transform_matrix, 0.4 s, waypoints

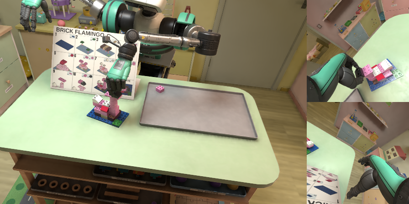R 495 -360 1106, 0 0 -100, 100 0 0, 96, tips 15 -12 123, 21 106 124, 4 106 125, -13 107 122, -28 104 102. L 622 35 946, 1 0 -100, -99 10 -1, 14, tips 14 -27 124, 15 -66 125, 7 -45 63, -10 -43 56, -22 -42 51. Base. Camera 1286 357 1499, -75 -18 -63, -29 95 7
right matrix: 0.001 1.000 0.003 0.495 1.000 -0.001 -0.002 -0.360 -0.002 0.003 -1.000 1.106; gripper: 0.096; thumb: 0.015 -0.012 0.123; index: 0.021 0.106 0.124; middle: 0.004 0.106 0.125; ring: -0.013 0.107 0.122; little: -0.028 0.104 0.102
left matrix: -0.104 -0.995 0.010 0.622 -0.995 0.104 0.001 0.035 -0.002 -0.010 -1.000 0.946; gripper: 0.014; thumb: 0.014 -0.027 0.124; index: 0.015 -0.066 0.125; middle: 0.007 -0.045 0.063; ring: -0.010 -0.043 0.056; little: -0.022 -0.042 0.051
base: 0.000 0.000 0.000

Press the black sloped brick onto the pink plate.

right matrix: 0.001 1.000 0.000 0.497 1.000 -0.001 -0.002 -0.360 -0.002 0.000 -1.000 1.106
left matrix: -0.107 -0.994 -0.001 0.622 -0.994 0.107 0.005 0.035 -0.005 0.002 -1.000 0.947; gripper: 0.015; thumb: 0.014 -0.025 0.124; index: 0.015 -0.068 0.125; little: -0.021 -0.042 0.051
